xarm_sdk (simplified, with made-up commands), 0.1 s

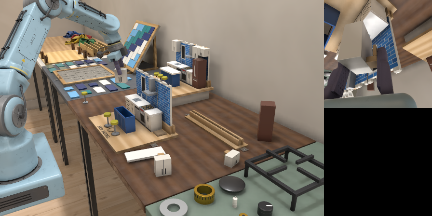R 565 354 210, 19 -15 -97, 62 79 0, 41. Base. Camera 88 -906 568, 44 82 -38, 88 -48 -2
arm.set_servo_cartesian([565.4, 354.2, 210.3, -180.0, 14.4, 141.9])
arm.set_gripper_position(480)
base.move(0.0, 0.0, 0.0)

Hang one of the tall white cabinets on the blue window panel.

arm.set_servo_cartesian([593.0, 339.1, 238.7, -179.8, 14.6, 120.2])
arm.set_gripper_position(392)
base.move(0.0, 0.1, 0.0)
